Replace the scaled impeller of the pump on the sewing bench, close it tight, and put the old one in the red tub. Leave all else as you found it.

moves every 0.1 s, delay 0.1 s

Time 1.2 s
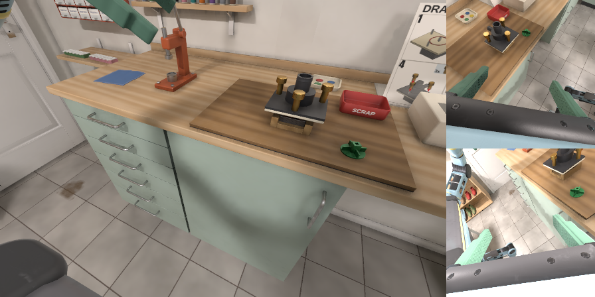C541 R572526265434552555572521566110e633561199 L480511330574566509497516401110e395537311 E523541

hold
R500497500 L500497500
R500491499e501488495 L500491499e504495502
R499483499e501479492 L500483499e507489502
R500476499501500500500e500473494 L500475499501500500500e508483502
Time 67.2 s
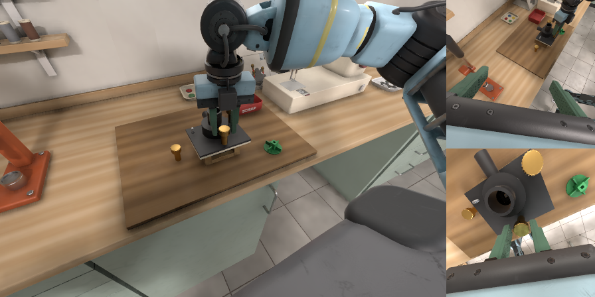C545 R500575337500600500600500507033e577525328 L405511284540566563575516436110e370540209 E471545

R500500500500556501500
R500500500499556500500
R500500500499556500500e499493498
R500500500500552500500
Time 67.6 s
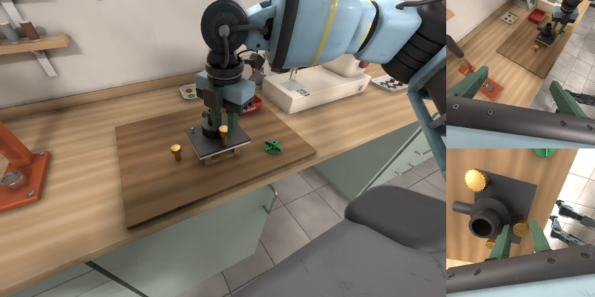C545 R500576337500600500573500431033e577523327 L405511284540566563575516436110e370540209 E471545

R500500500500533500500
R500500500500508500488
R500500500500479500500
R500500500500456500500
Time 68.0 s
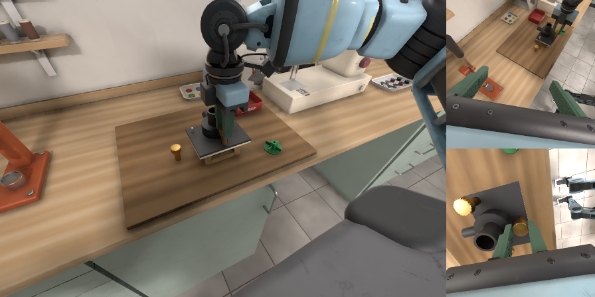C545 R500575337500600500546500411025e577521327 L405511284540566564575516436110e370539210 E471545

R500500501500446500500e500504501
R500500501500444500500
R500500501501444500495
R500500501501444500500
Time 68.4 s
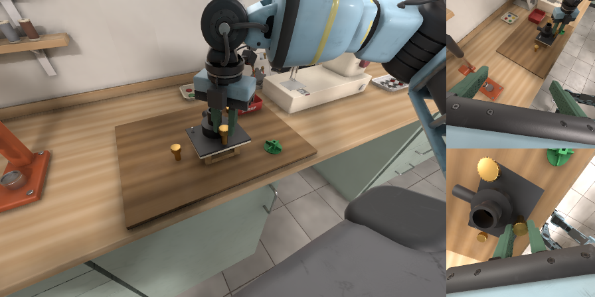C544 R500575337500600500595500470025e577523327 L405510284540566564575516436110e370539210 E471545

R499500501501444500500e499503501
R499500501501444500500
R499500501501444500500
R499500501500444500500
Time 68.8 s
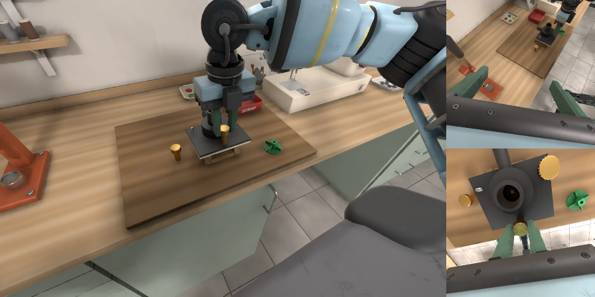C544 R500575337500600500586500551025e577525328 L405510284540566564575516436110e370539210 E471545

R499500501500444500500e500504501
R499500501501444500500
R499500501501444500500
R499500501500444500500e499504501
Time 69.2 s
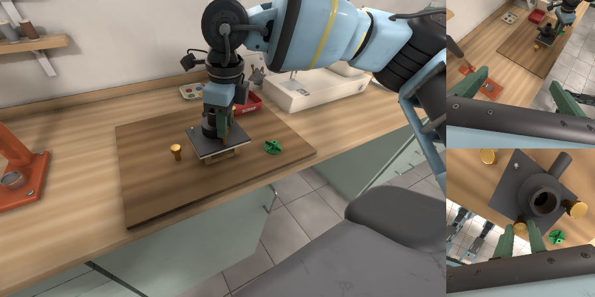C544 R500575337500600500521500598025e577528329 L405511284540566563575516436110e370539210 E471545

R499500501500444500500
R499500500501444501500
R499500500500444501500e499505501
R499500500500444500500
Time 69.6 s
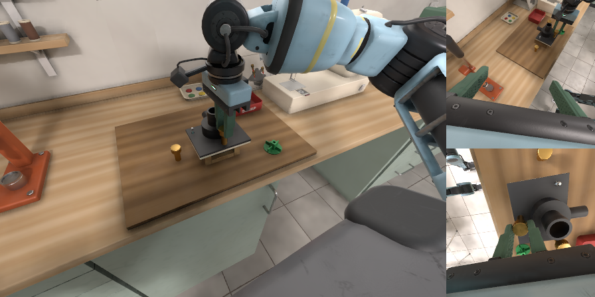C545 R500575337500600500433500574025e576531329 L405511284540566563575516436110e370540209 E471545

R499500500501444500500
R499500500500444500500e499503501
R499500500500444500500
R499500500500444500500
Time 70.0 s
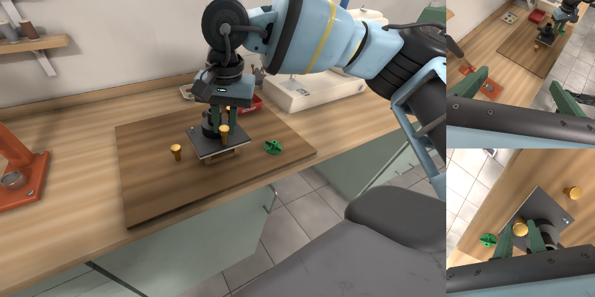C545 R500575337500600500401500511025e576532329 L405511284540566563575516436110e370540209 E471545

R500500500500444500500e501501500
R500500500500444500500
R500500500500444500500
R500500500501448500500
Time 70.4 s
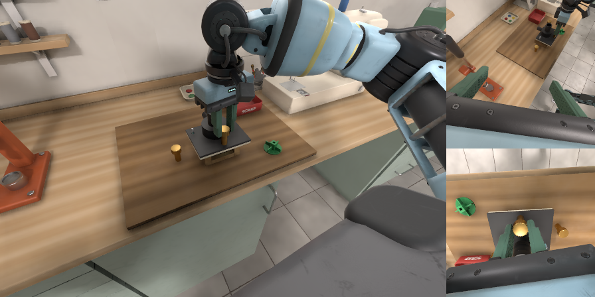C544 R500576337500600500432500426025e576534330 L405511284540566563575516436110e370540209 E471545

R500500500501467500500
R500500500500488500500
hold
hold
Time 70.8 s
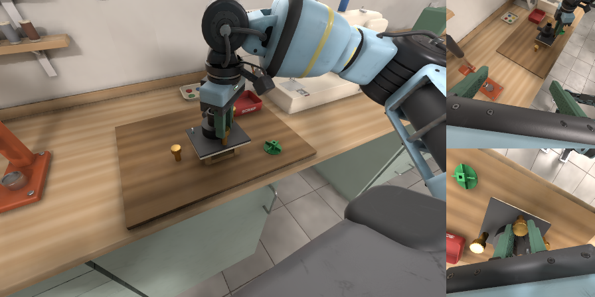C545 R500575337500600500457500410025e576535330 L405511284540566563575516436110e370540209 E471545

R500500500500523500514
R500500500500546500508e502493499
R500500500500555500500
R501500500500556500500
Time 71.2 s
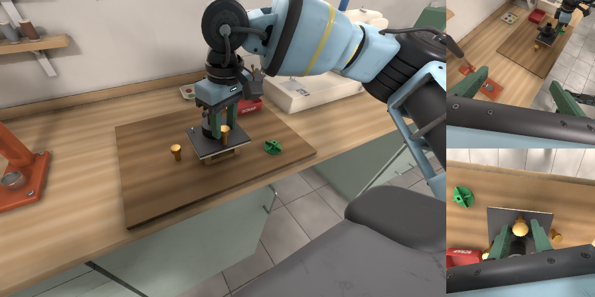C545 R500575337500600500423500436033e576534330 L405511284540566563575516436110e370539209 E471545

R500500500500556500500
R500500500500556500500
R500500500500556501500e501496500
R500500500500556501500
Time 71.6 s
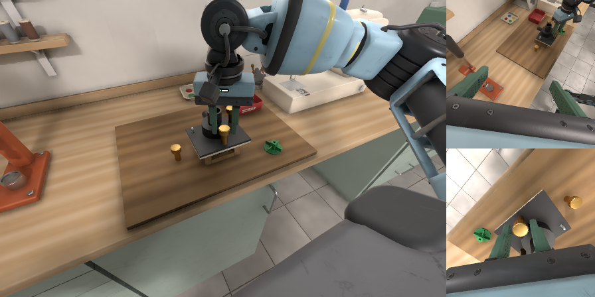C545 R500575337500600501401500515033e576532329 L405511284540566563575516436110e370539209 E471545

R500500500499556500500e502494498
R500500500499556500500
R500500500500556500500
R500500500500556500500
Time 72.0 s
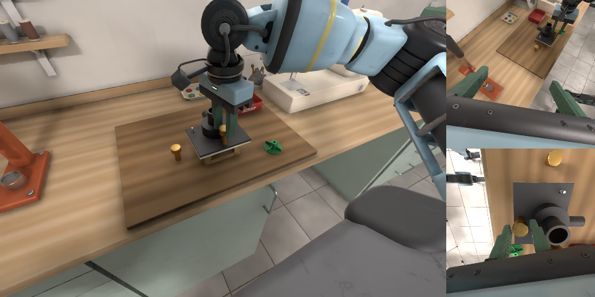C545 R500575337500600500445500583033e576530329 L405511284540566563575516436110e370540209 E471545

R500500500500556501500e500495499
R500500500500555500500
R500500500500555500500
R499501500500556500500e501493498
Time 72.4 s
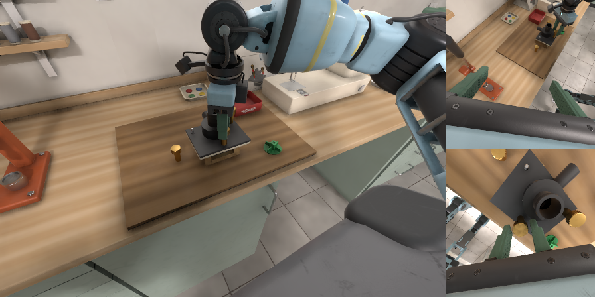C544 R500576337500600500524500597033e576529329 L405511284540566563575516436110e370540209 E471545

R500500500500556500500
R500499500500556500500
R500498500500556501500
R500500500500556500500
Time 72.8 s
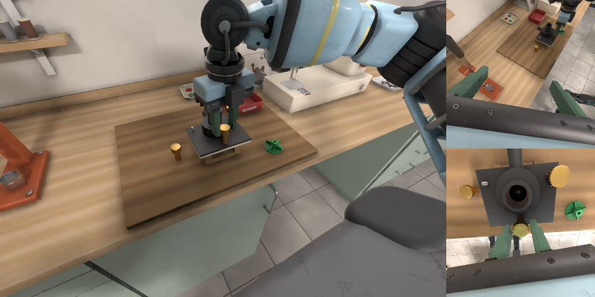C545 R500574337500600500593500538033e577525328 L405510283540566564575516436110e370539210 E471545

R500500500500556500500e501492498
R500500500500556500500
R500500500500556500500
R500501500499556500500
